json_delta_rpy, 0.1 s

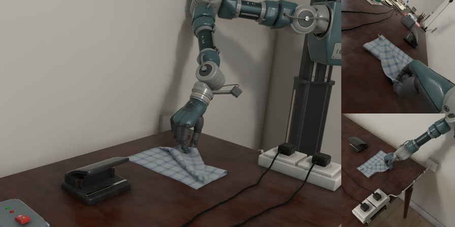R 393 -569 13, 0 2 -100, 72 -69 -1, 0, tips 16 37 122, 16 58 123, 7 44 68, -10 40 60, -21 40 55. Camera 1310 -689 365, -96 6 -26, 5 100 6

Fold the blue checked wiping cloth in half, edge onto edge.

{"arm": {"rotation": {"roll": 0.2, "pitch": 0.3, "yaw": -0.4}, "thumb": {"thumb_x": 0.5, "thumb_y": 1.0, "thumb_z": 0.1}, "middle": {"middle_x": 0.0, "middle_y": 0.0, "middle_z": -0.9}, "ring": {"ring_x": 0.1, "ring_y": 0.5, "ring_z": -1.3}, "little": {"little_x": -0.3, "little_y": 0.1, "little_z": -1.4}}}
